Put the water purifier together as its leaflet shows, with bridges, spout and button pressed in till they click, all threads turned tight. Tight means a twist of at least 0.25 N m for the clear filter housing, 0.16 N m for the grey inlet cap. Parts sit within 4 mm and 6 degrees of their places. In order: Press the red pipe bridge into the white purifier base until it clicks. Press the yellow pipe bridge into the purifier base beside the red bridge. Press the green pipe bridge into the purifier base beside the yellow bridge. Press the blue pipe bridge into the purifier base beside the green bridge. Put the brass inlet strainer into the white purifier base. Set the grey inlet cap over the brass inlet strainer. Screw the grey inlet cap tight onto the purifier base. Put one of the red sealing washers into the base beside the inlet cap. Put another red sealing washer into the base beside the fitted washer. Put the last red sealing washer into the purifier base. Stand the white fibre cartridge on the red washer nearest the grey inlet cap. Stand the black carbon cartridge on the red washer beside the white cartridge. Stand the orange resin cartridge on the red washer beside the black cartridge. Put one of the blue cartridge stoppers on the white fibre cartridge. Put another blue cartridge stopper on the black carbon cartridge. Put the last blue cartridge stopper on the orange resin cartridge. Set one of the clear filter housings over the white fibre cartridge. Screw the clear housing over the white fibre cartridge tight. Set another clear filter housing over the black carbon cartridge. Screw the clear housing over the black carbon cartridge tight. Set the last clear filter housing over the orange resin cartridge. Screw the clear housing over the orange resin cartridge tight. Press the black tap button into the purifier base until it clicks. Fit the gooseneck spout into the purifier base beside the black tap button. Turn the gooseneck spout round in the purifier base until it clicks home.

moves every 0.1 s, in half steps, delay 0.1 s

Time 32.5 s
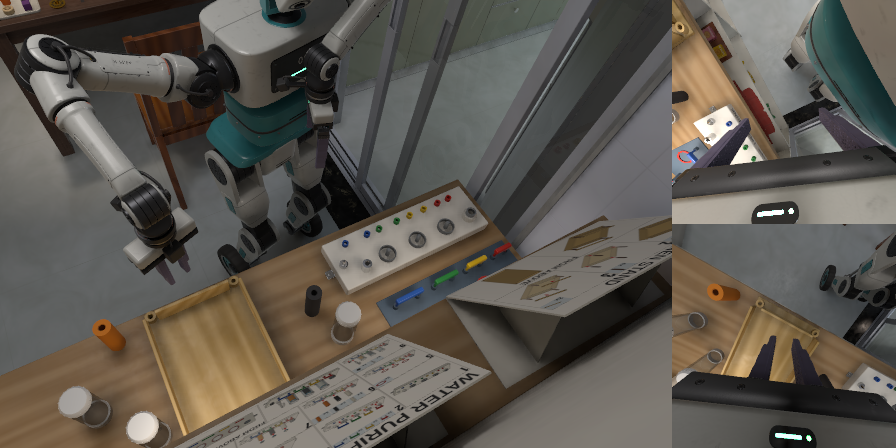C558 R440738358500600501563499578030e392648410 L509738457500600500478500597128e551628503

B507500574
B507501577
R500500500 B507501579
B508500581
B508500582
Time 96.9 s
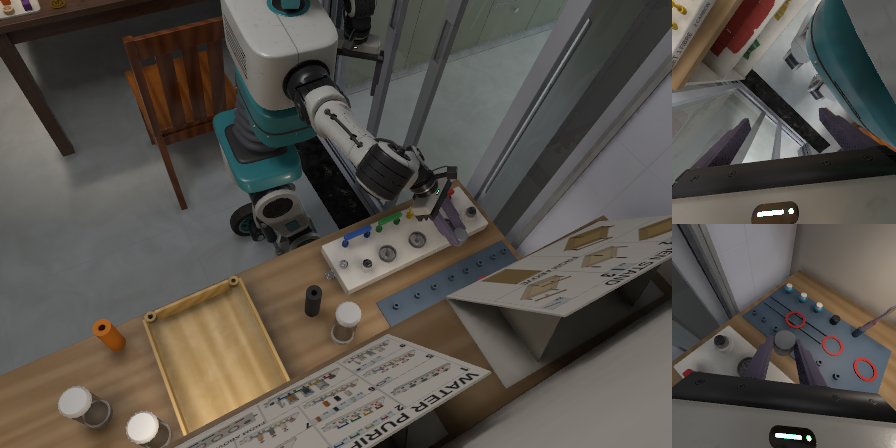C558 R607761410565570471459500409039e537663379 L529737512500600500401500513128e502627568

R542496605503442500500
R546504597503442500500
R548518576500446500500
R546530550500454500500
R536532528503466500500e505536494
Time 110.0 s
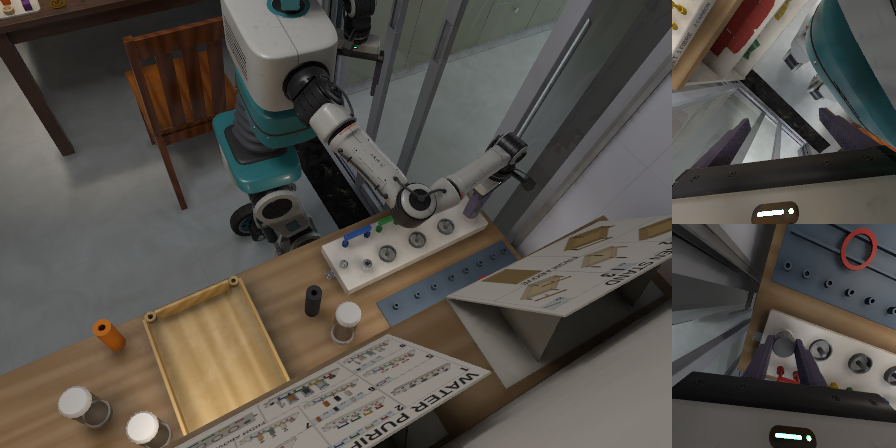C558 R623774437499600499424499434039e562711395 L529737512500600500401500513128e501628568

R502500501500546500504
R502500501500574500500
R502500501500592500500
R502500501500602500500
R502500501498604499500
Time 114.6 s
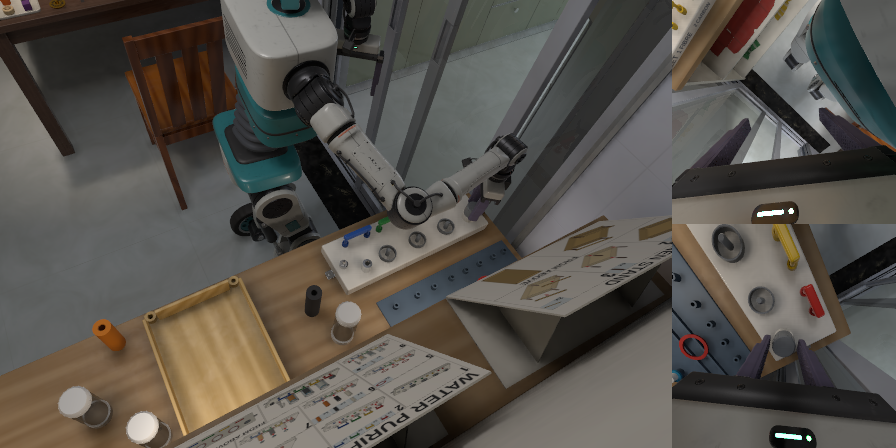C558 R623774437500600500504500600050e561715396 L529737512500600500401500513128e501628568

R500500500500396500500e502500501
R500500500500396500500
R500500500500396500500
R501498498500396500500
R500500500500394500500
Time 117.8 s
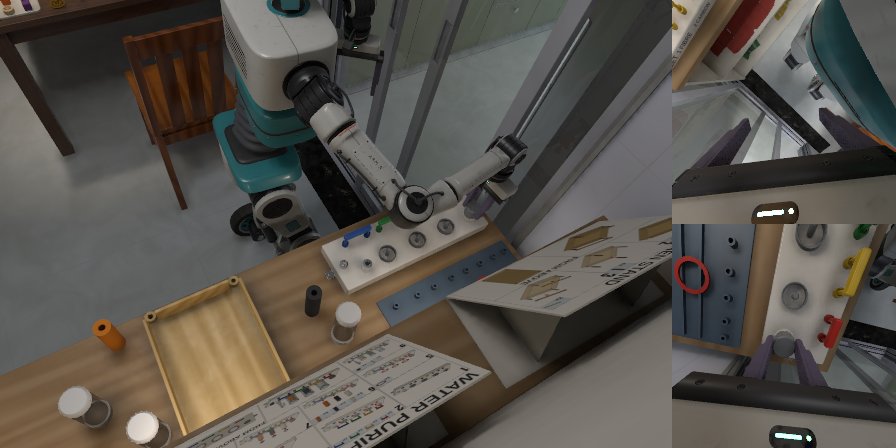C558 R623774437499600501451499587039e561714396 L529738512500600500401500513128e501628568

R502500501500606500500
R502500501500606500500
R502500501500606500500
R502500501500604500500
R503500500500604500500
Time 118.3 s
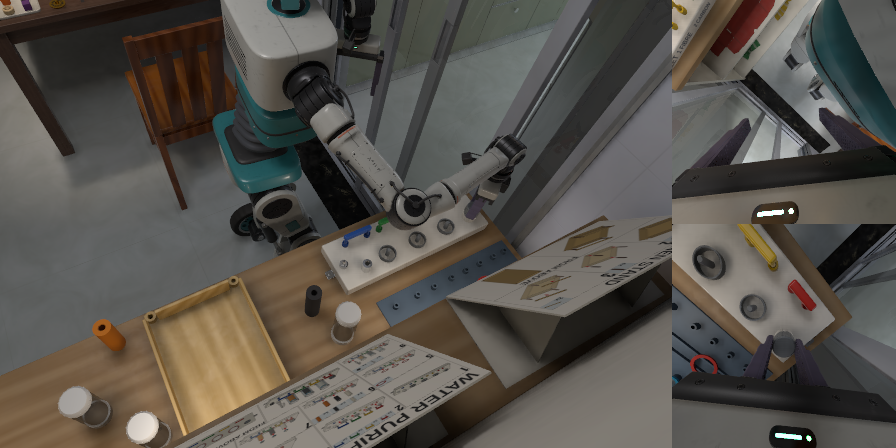C558 R623774437500600501546499589039e561717396 L529737512500600500401500513128e501628568

R503500500500606500500
R503500500500606500500e501518511
R503500500500606500500
R503500500500606500500
R503500500500602500500
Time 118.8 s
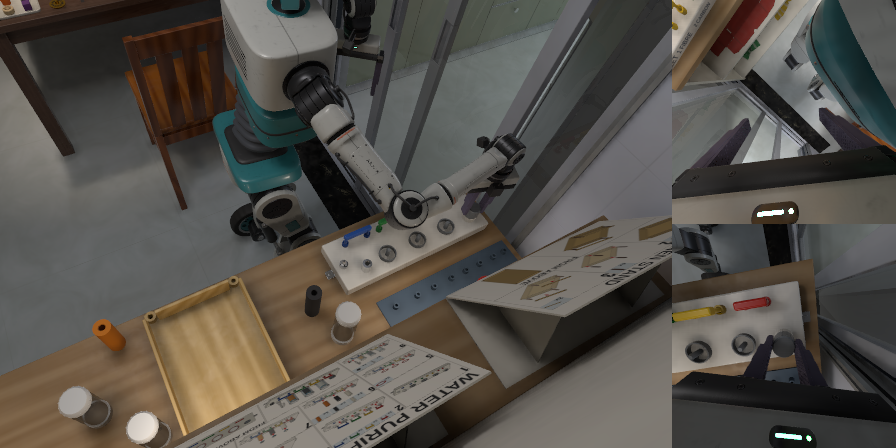C558 R623774437501600500599499510039e560720398 L529737512500600500401500513128e501628568

R503500500500592500500
R503500500500576500500
R502500501500544500500
hold
hold
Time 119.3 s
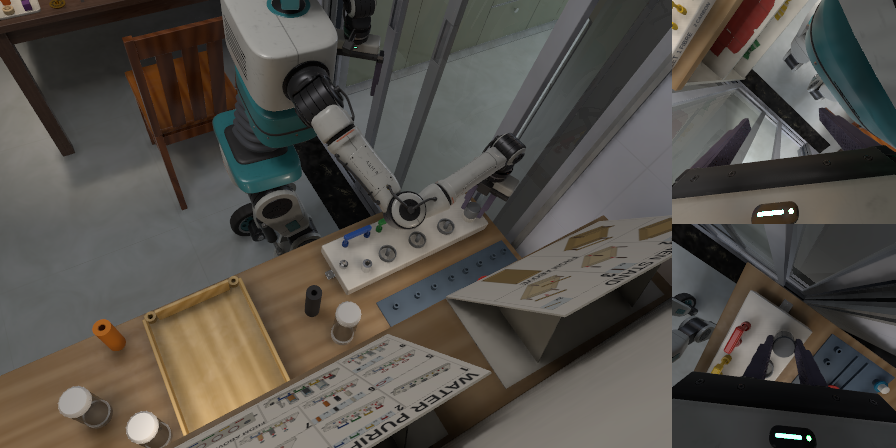C558 R623774437501600500581499441039e560723400 L529737512500600500401500513128e501628568

hold
R502500501502500501511
hold
hold
R502500501500500500500
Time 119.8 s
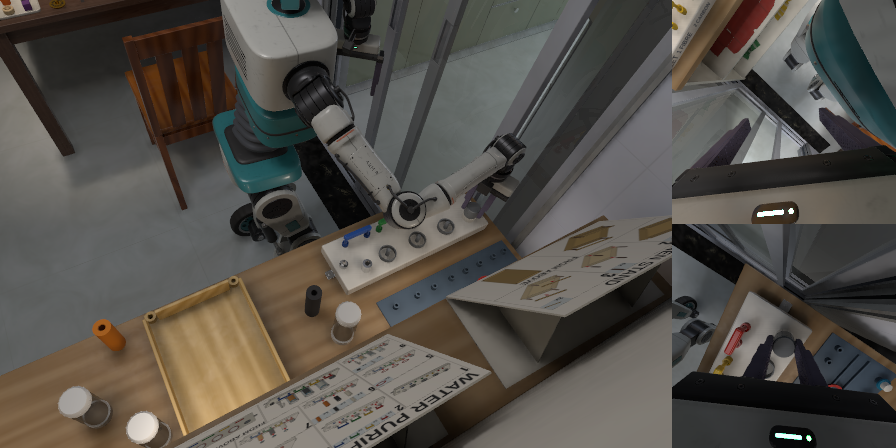C558 R623774437501600500580499440039e560723400 L529737512500600500401500513128e501628568

hold
hold
R498500499500482500500
R498500499500454500500
R500500500500428500500
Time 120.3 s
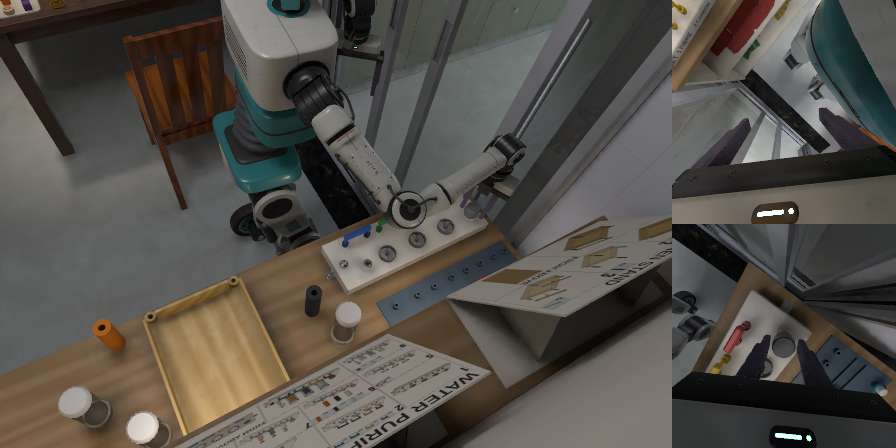C558 R623774437501600500586499448050e560723400 L529737512500600500401500513128e501628568

R500500500500408500500
R500500500500398500500
R500500500500396500500
R500500500502396501500
R501500498500396500500
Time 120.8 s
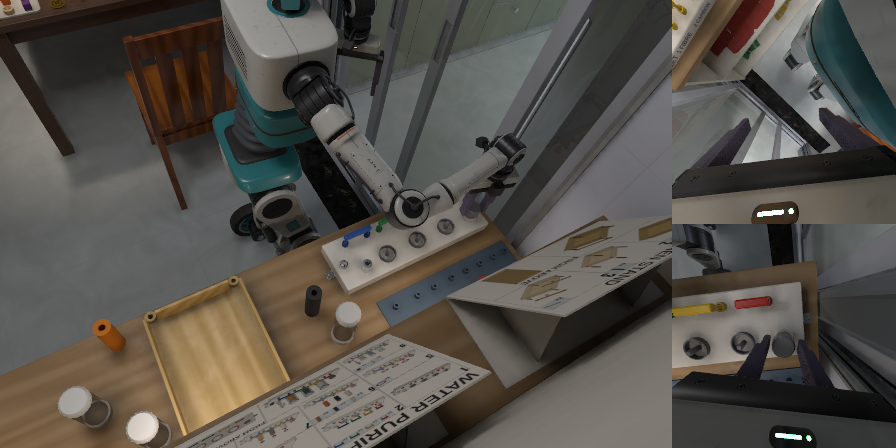C558 R623774437500600500594499534050e560719397 L529737512500600500401500513128e501628568

R500500500500396500500
R500498500500396500500
R500500500500396500500
R500500500500394500500e500500500
R500500500502394501500
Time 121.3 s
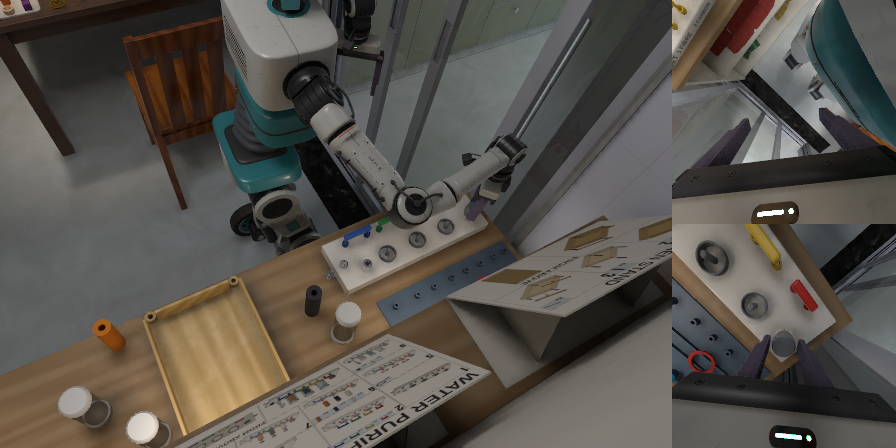C558 R623774437500600500524500597050e561716396 L529737512500600500401500513128e501628568

R500502500502396501500
R500500500501396498500
R500500500500396500500
R500498500500396500500
R500498500500396500500
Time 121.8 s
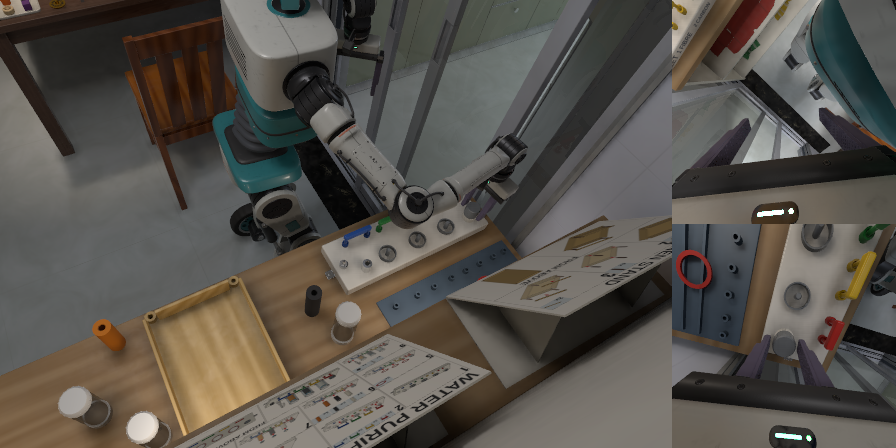C558 R623774437499600500432500573050e561715396 L529737512500600500401500513128e501628568

R498500499500396500500
R500500500500396500500
R500500500502396501500
R500500500502396501500
R500500500500402500500
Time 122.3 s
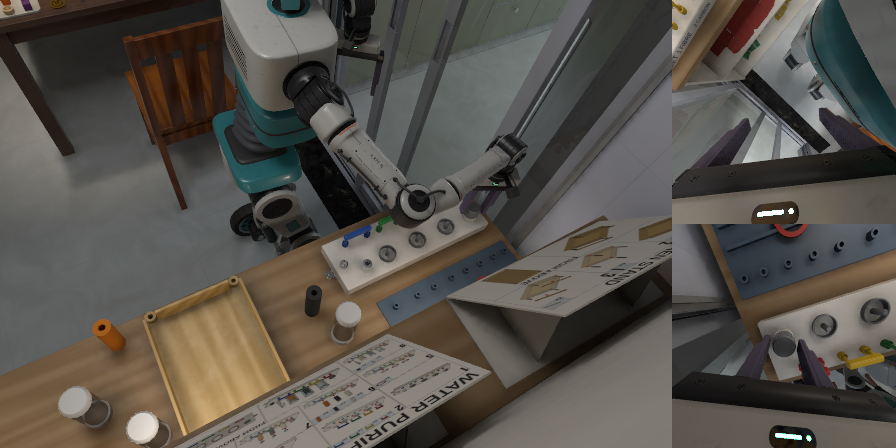C558 R623774437499600500401499484050e562712395 L529737512500600500401500513128e501628568

R500500500500414500500
R500500500500440500500
R500500500500474500500
R500500500500494500500
hold
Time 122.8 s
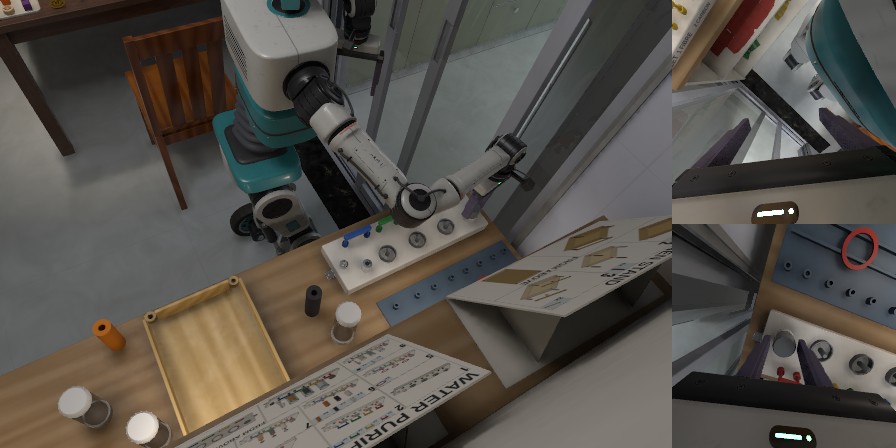C558 R623774437500600499425499434050e562711395 L529737512500600500401500513128e501628568

R500500500500500500483
hold
hold
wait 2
R502500501500502500493
R502500501500516500504
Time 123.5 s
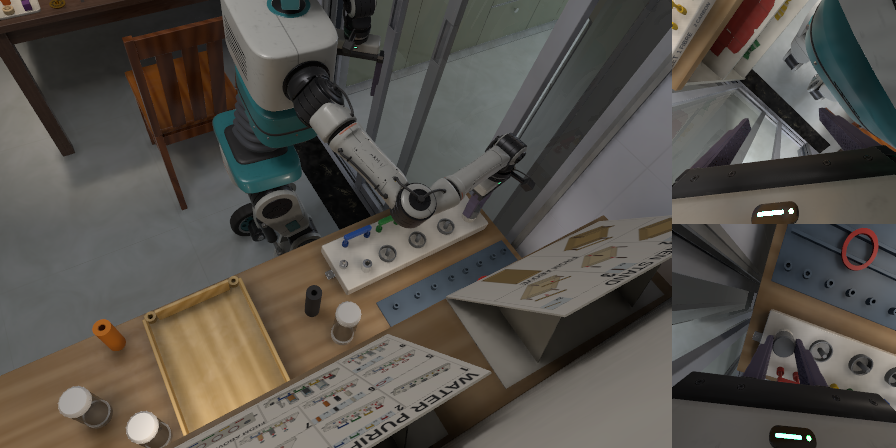C558 R623774437500600499425499434039e562711395 L529737512500600500401500513128e501628568

R502500501500544500500
R502500501500572500500
R502500501500590500500
R502500501500598500500
R502500501500602500500
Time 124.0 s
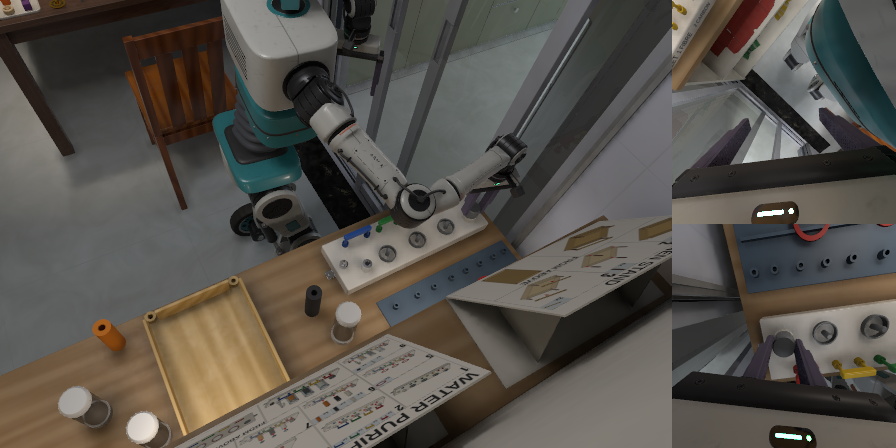C558 R623774437499600500401499486039e562712395 L529737512500600500401500513128e501628568

R502500501500602500500
R502500501500602500500
R502500501500602500500
R502500501500602500500
R502500501500602500500
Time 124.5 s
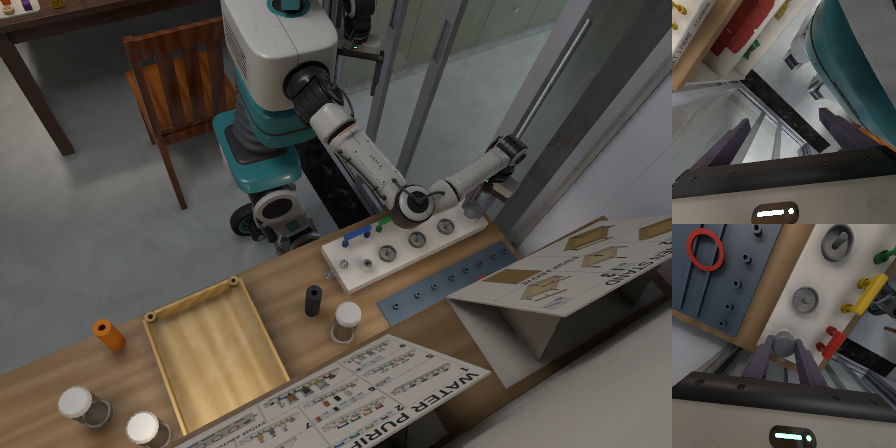C558 R623774437499600500431499572039e561713395 L529737512500600500401500513128e501628568

R502500501500602500500e498516506
R502500501500602500500
R502500501500602500500
R502500501500602500500
R502500501500602500500
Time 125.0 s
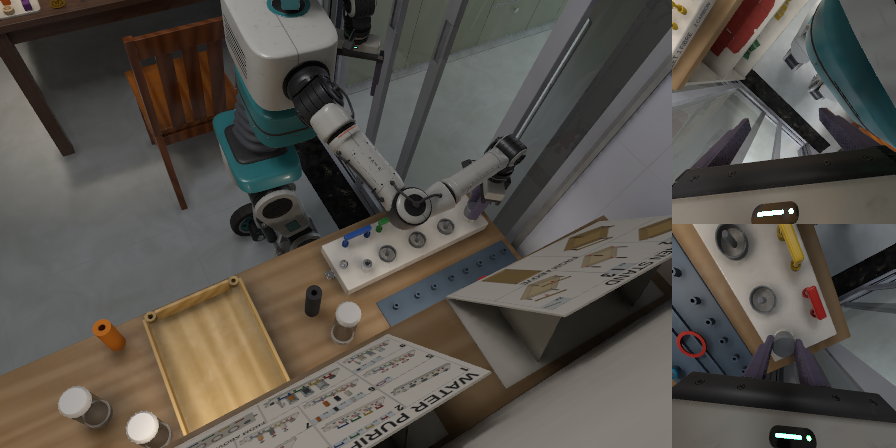C558 R623774437500600501519499598039e561716396 L529737512500600500401500513128e501628568

R502500501500602500500
R502500501500602500500
R502500501500602500500
R502500501500602500500
R502500501500602500500
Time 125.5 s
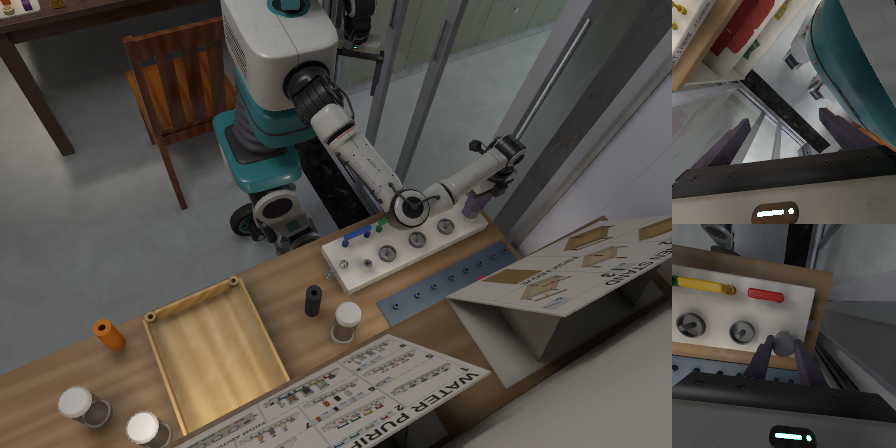C558 R623774437501600501591499541039e560719397 L529737512500600500401500513128e501628568

R502500501500602500500
R502500501500596500500
R502500501500584500500e501518511
R502500501500560500500
R502500501502530501500
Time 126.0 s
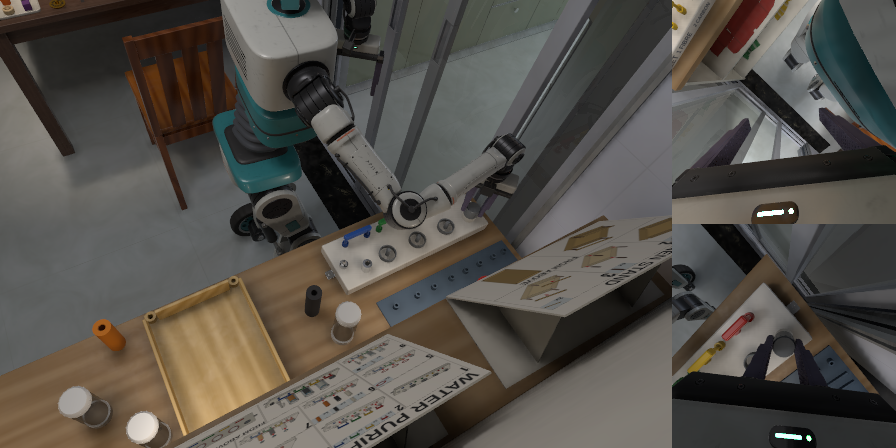C558 R623775437501600500592499460039e560722399 L529738512500600500401500513128e501628568

hold
hold
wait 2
R500500500500502500510
R502500501
hold
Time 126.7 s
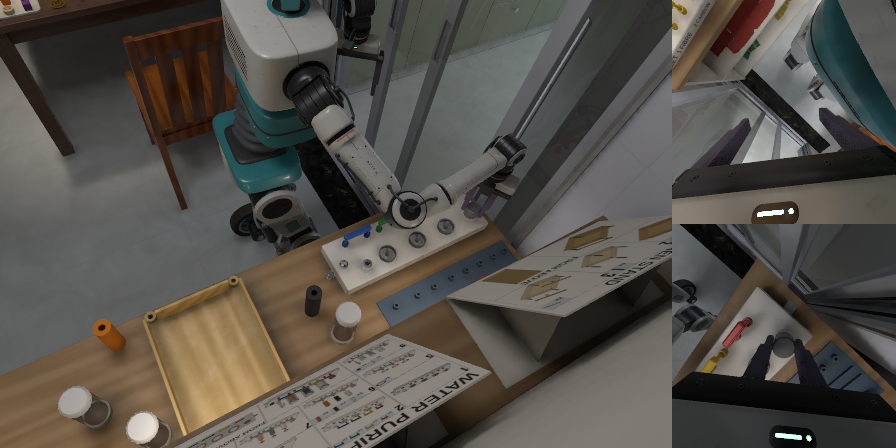C558 R623775438500600500589500453041e560723399 L529737512500600500401500513128e501628568

hold
hold
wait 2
R500500500501500498485
hold
R500500500
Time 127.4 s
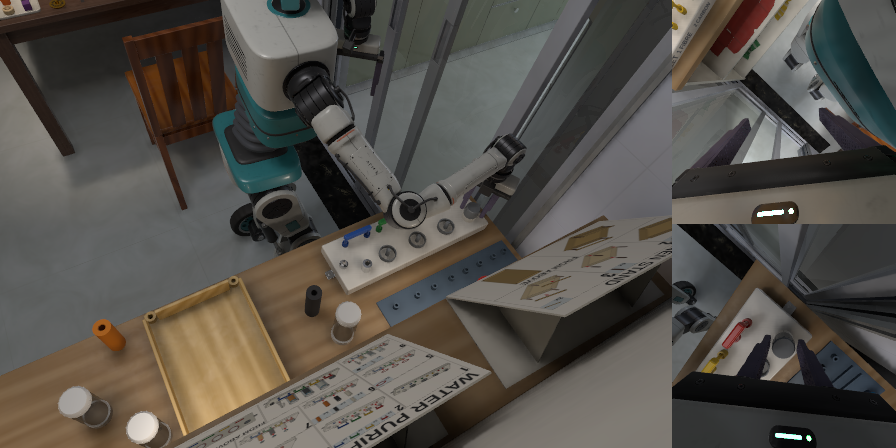C558 R624774438501600501588499453049e560723399 L529738512500600500401500513128e501628568

hold
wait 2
R500500500500504500493
R500500500500512500504
R500500500500514500500
hold
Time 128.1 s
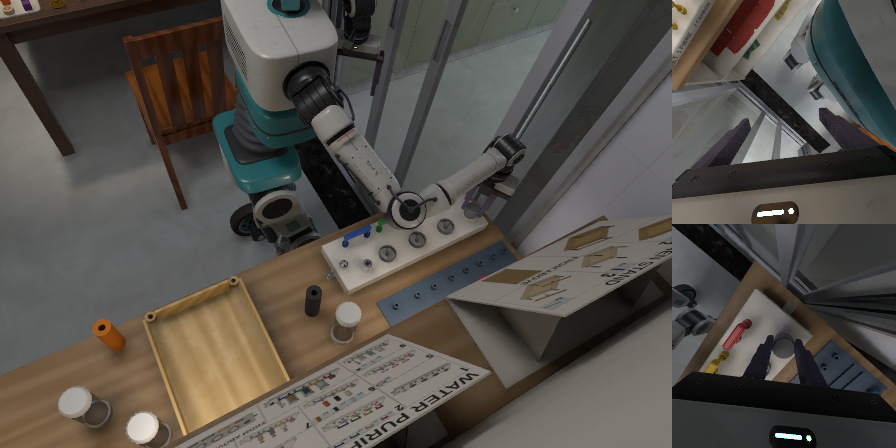C558 R624774438501600501586500449039e560723399 L529738512500600500401500513128e501628568

R501500498499506502500
hold
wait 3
R500500500500502500510
R502500501
hold
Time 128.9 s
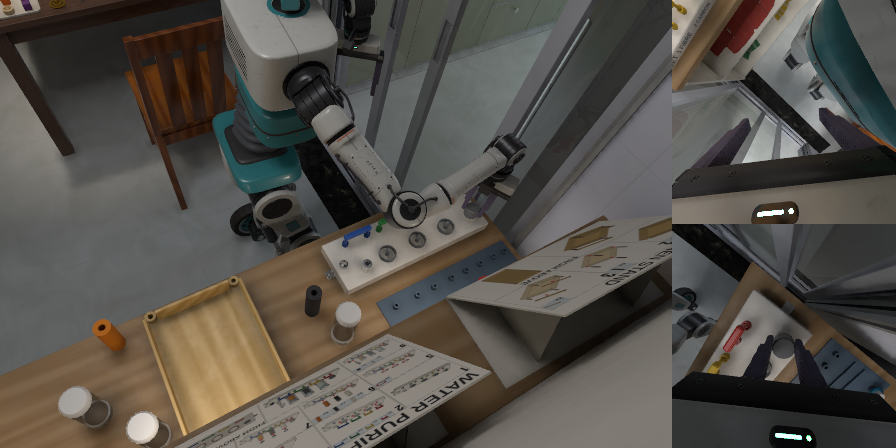C558 R624774438501600500585500447039e560723400 L529737512500600500401500513128e501628568

hold
R500500500
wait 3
R500482500
R497464497498498499533
R489458482498492499500
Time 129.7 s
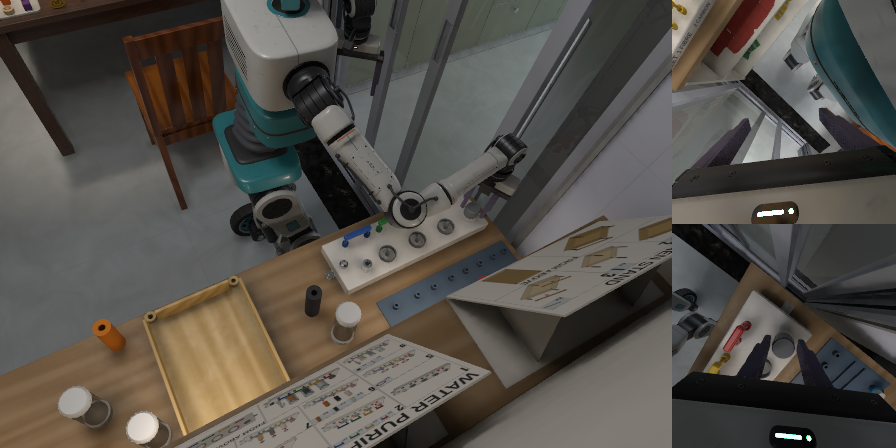C558 R624772438501600500585500447049e561722400 L529738512500600500401500513128e501628568

R476462461497484500500e483466462
R464472440496476502500e469448441
R458480427495470503500e455438433
R453486420493468505500
R451484419493470505500
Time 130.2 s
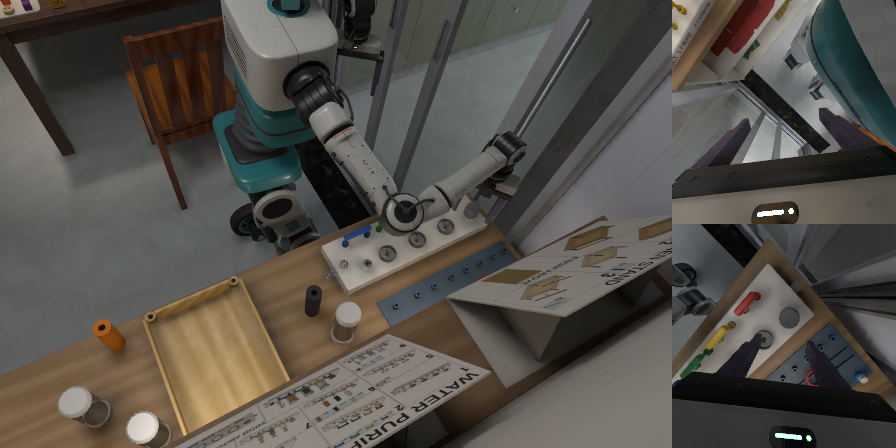C558 R617764426501600497593498462082e554712388 L529737512500600500401500513128e501628568

R453484426495470503500
R458484435495472503500e451336468
R469486450496480502500e467374493
R480490462497488500500
R490496478499492502500
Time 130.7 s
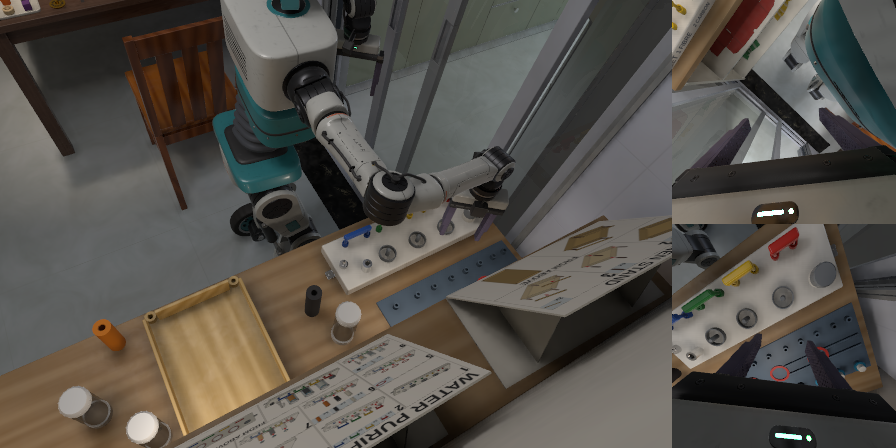C558 R605760407500600491599499488082e541678377 L529738512500600500401500513128e501628568

hold
hold
hold
Re502486504
Re504464511
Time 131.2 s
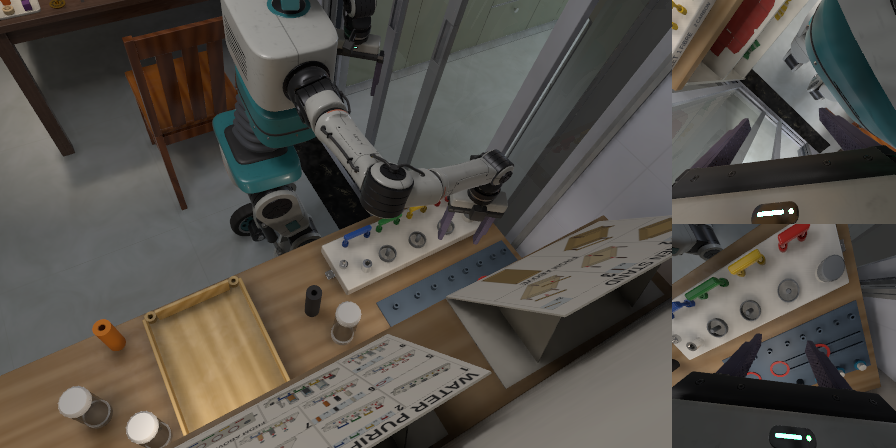C558 R604760405500600491600500491082e539674377 L529737512500600500401500513128e501628568

Re507448519
Re511438528
Re514436533
Re514438539
Re515442541
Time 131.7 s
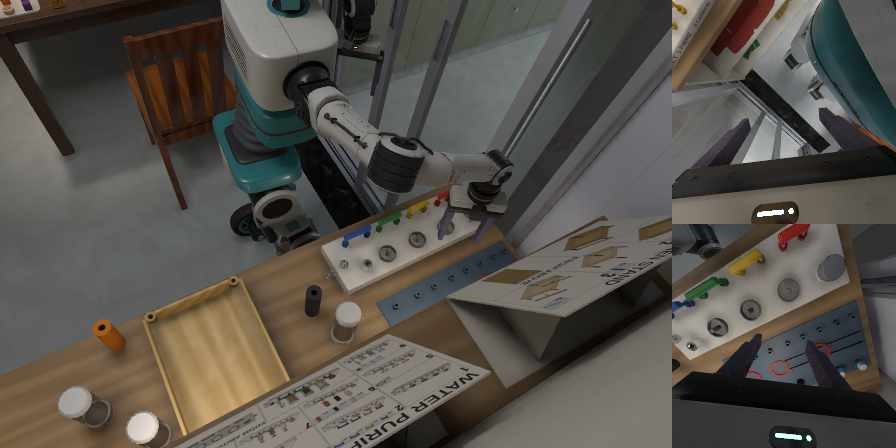C558 R604760405499600490600500491082e542660383 L529737512500600500401500513128e501628568

Re516444546
Re518448550
Re515462541
hold
hold
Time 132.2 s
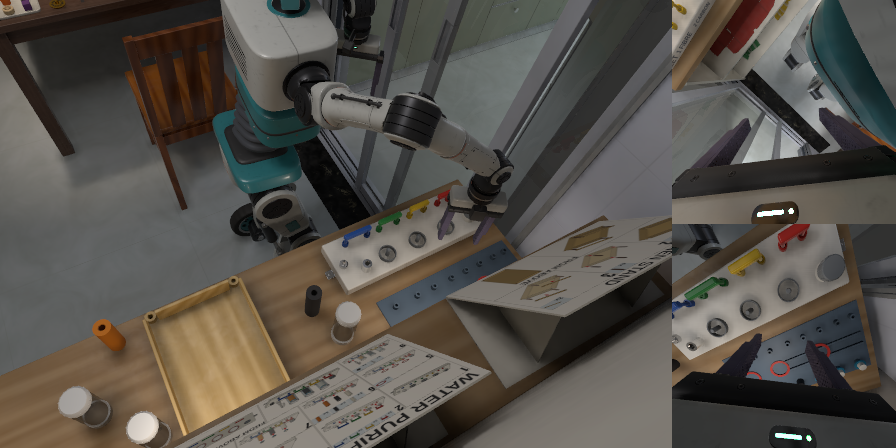C558 R604760405499600490600500491082e547647396 L529738512500600500401500513128e501628568

hold
B503500505
B510500519
B518501536
R503502505 B523501545
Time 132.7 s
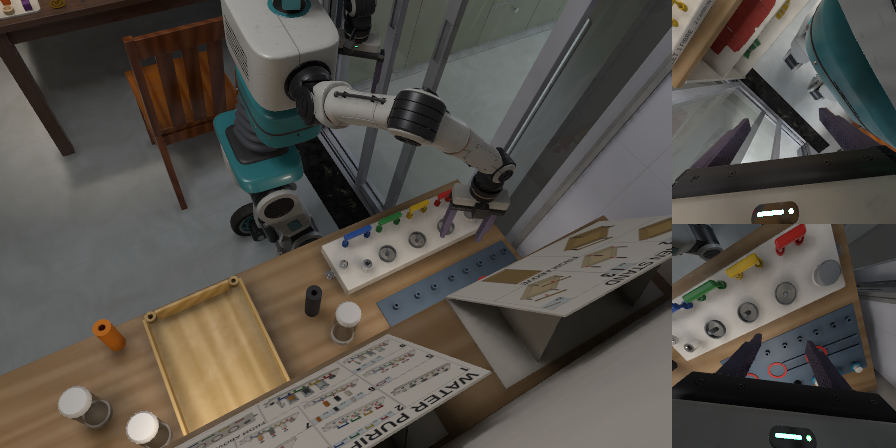C558 R607760408500600491600499493082e551646398 L530737513501600500401501511128e501628569

B522501542
B514500527
R498498496
R497498495
hold
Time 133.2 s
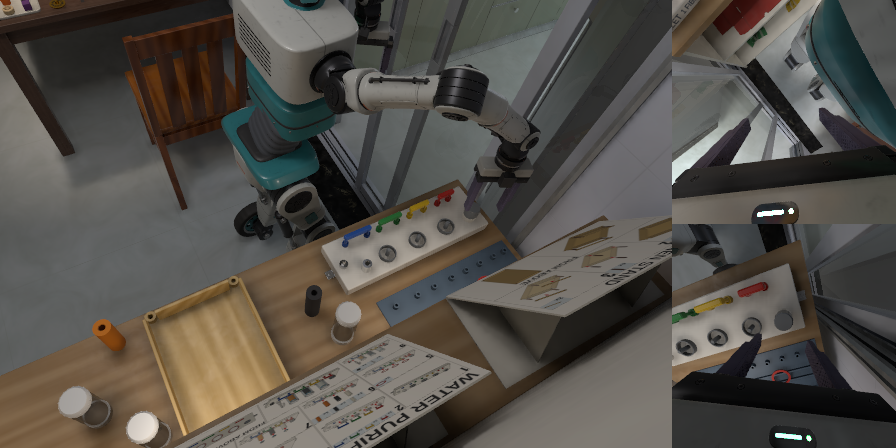C558 R625760430500600490600500505082e570646413 L536738525500600500400500499128e500628577

hold
hold
hold
hold
R503508481498494499500
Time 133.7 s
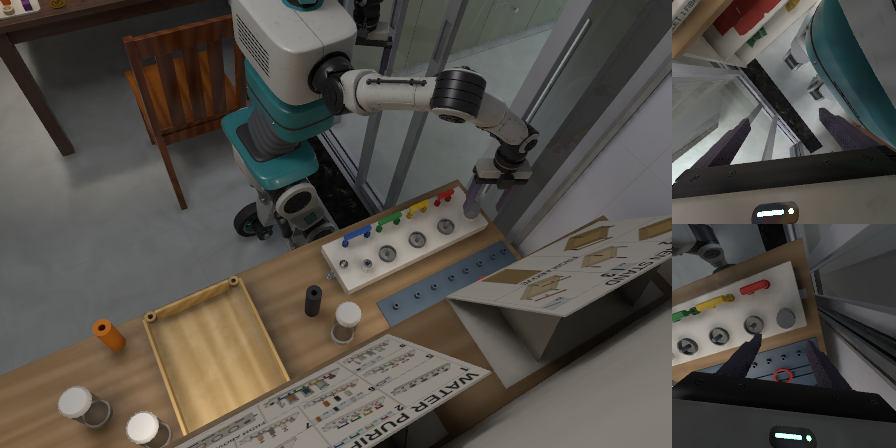C558 R624760429501600491600500505082e569646412 L535737525500600500400500499128e500628576

R507518461497488500500
R511530441497484500500
R515536424496478499500
R516540414494476498500
R516542411494474498500
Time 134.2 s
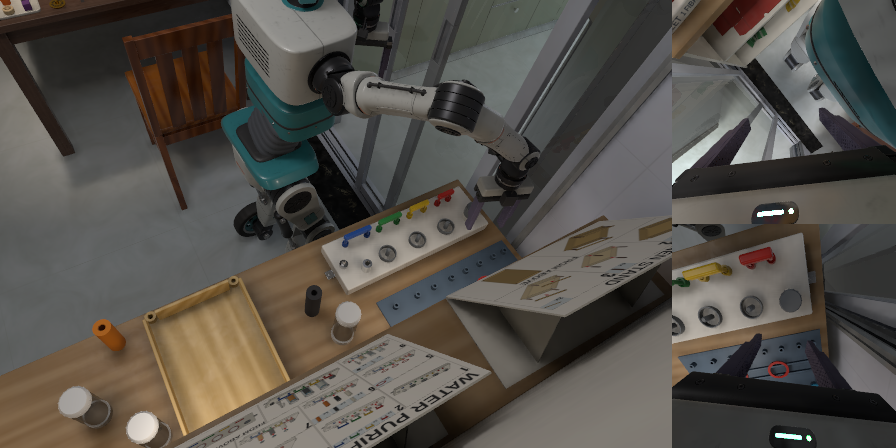C558 R626766417502599489598500518082e569651408 L535738525500600500400500499128e500628576

R517544409494474498500
R516542408493474496500
R515540415493474496500
R514536422494478498500
R512528439496484499500
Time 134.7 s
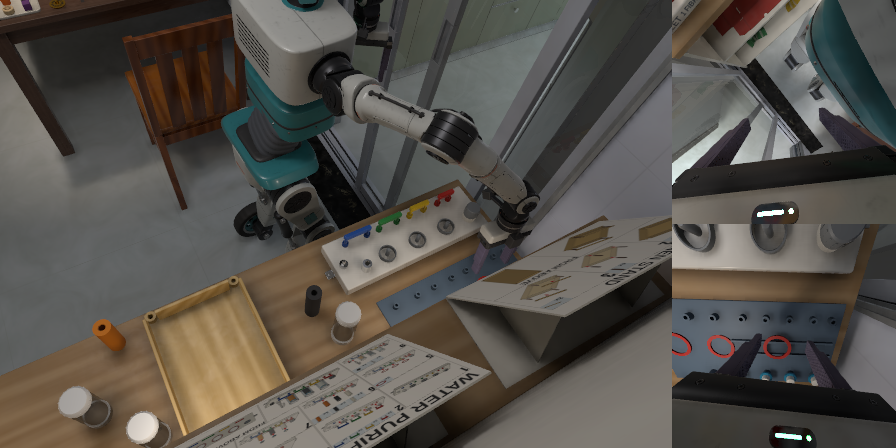C558 R631777392508599485591499541082e568662400 L535737525500600500400500499128e500628576

R508518460496488499500
R503508481
R501502496498498499500
R500500500
hold
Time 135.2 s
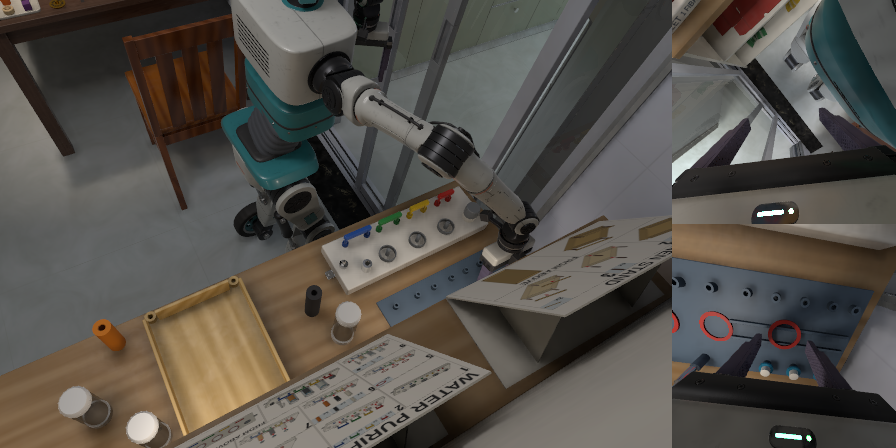C558 R632782383510598483587500550082e568668397 L535737525500600500400500499128e500628576

R500502500
R500512497
R502522494
R502526494
R501524496
R501514496
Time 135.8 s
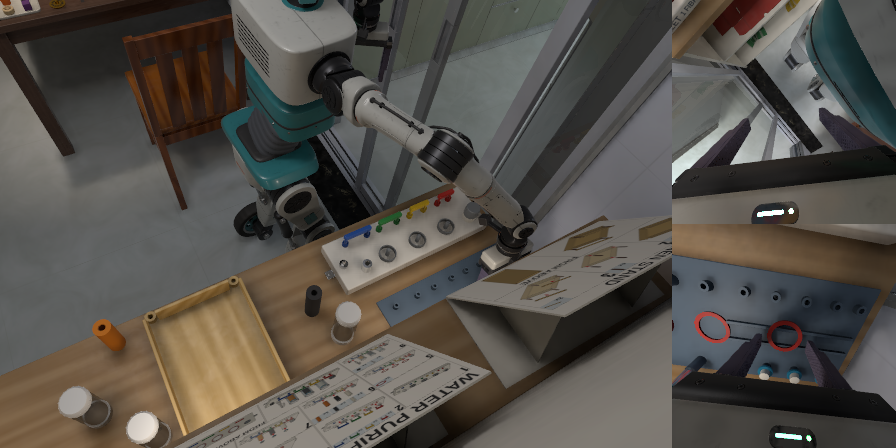C558 R633786382510598483587500549082e569671397 L535738525500600500400500499128e500628576

R501504498
hold
R499500502499500502478
hold
R500500500500500500500
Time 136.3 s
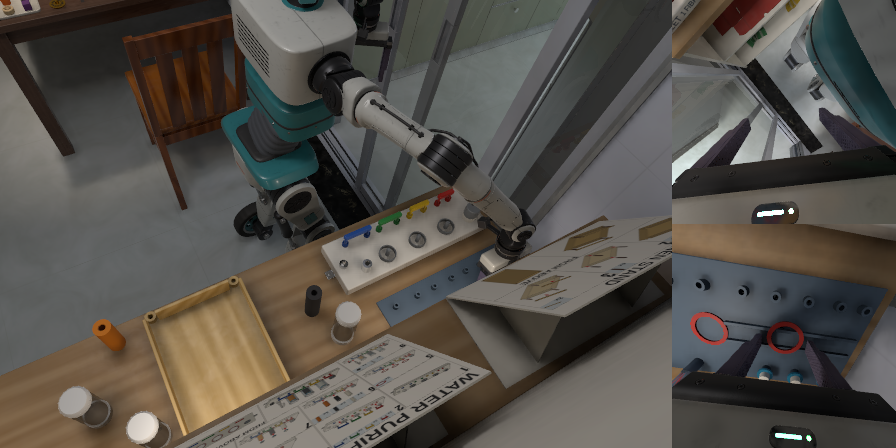C558 R633787382510598483587500549082e569673397 L535737525500600500400500499128e500628576

hold
hold
hold
R500500500500500500493
R500500500500500500504
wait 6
R499478504
R495458512
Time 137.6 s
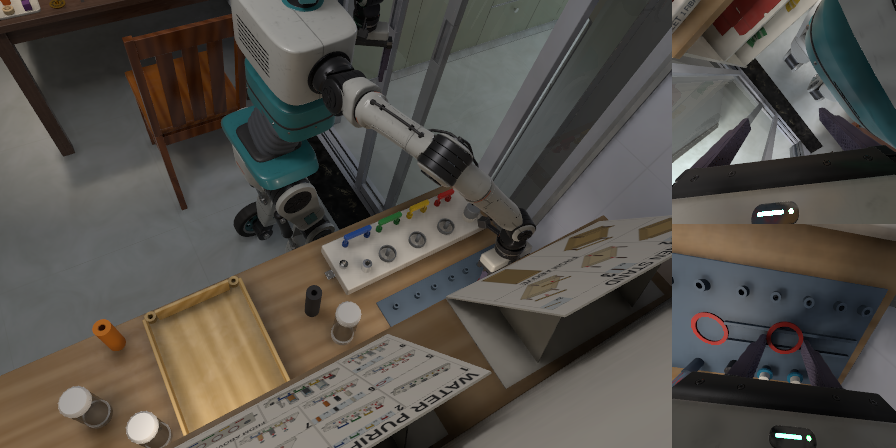C558 R633787382509598483587500549065e569673397 L535738525500600500400500499128e500628576

R477454539
R455462567
R445466582
R443468588
R442470590
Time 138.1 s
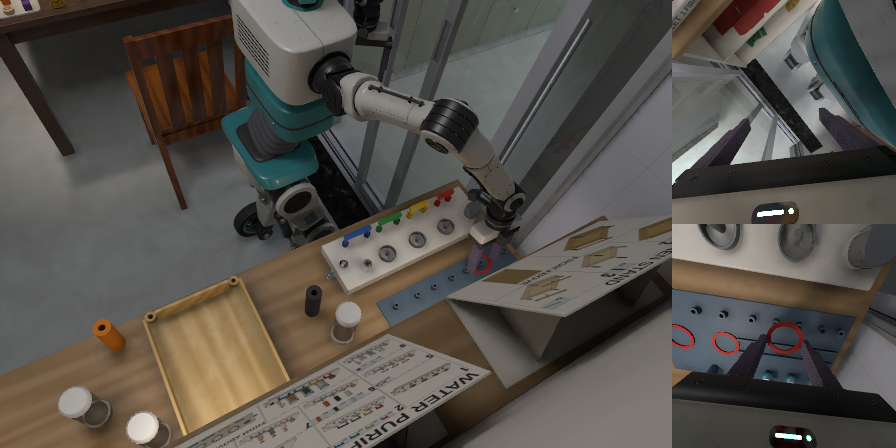C558 R623776397510598482587500549065e567656402 L535738525500600500400500499128e500628576

R443474591
R446482591
R450488586
R461494567e499482520
R474500546e495500493
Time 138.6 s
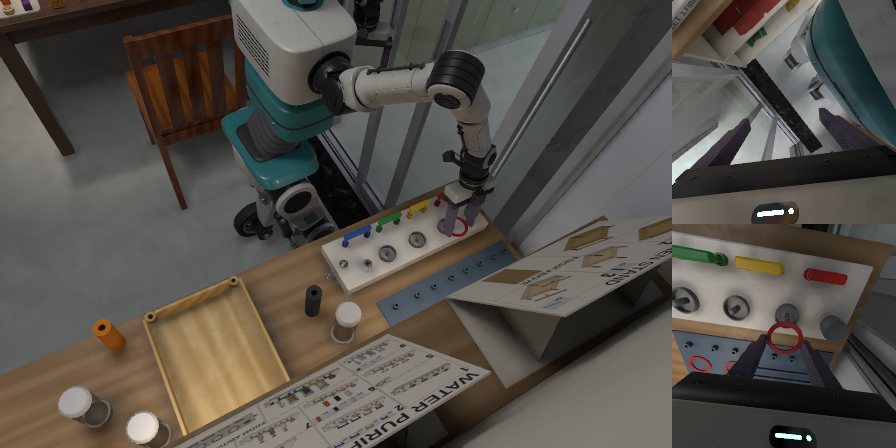C558 R609770421510598482587500550065e567641416 L535738525500600500400500499128e500628576

R488502524e496506486
hold
hold
R500500500
R500504500
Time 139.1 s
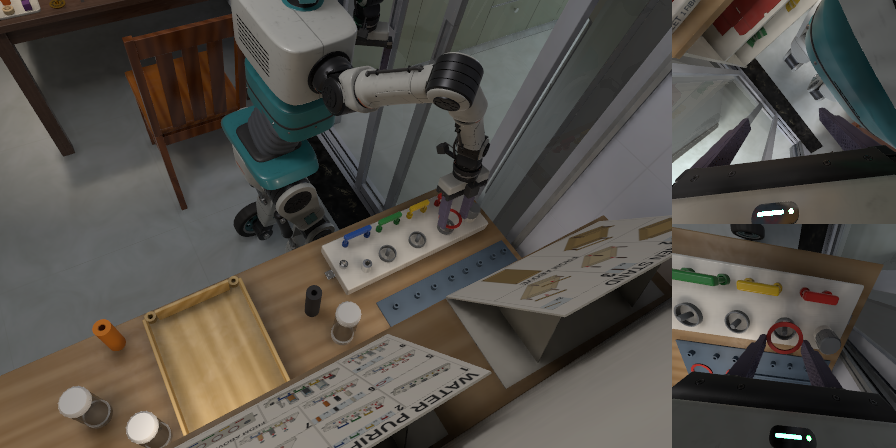C558 R606771425510598483587500550065e566641415 L535737525500600500400500499128e500628576

R500518500
R500532500
R500540497500500497500
R500538497
R498534499
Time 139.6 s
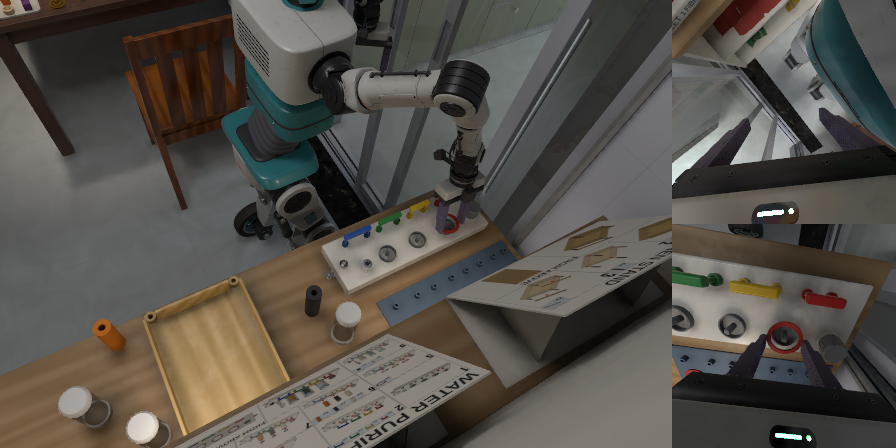C558 R606778425510598482587500549065e570645415 L535738525500600500400500499128e500628576

R500528500
R502516501
R500506500
hold
hold
R500504500500500500510
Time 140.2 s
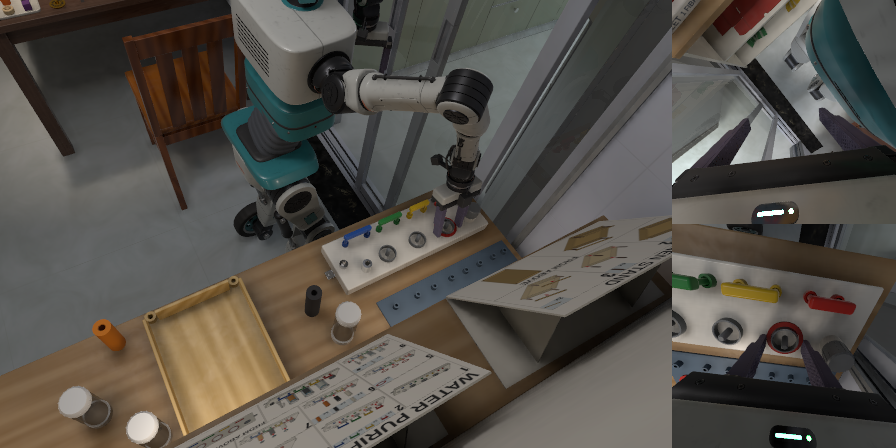C558 R606782425510598482587500549065e573649415 L535738525500600500400500499128e500628576

R500500500
hold
hold
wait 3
R500486494498504499507
R499472483498508499500
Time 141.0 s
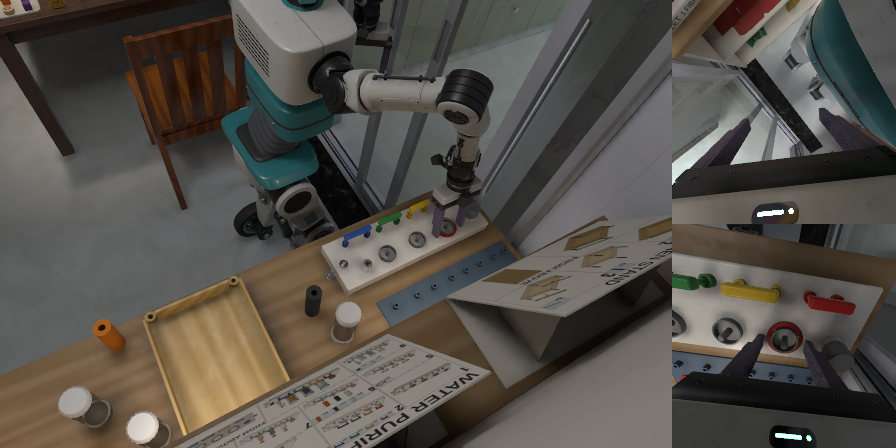C558 R606782425510598482587500549075e573649415 L535737525500600500400500499128e500628576

R498466459498516499500
R497470436498526499500
R497472424497530500500
R497472421497532500500
R494472424496532499500
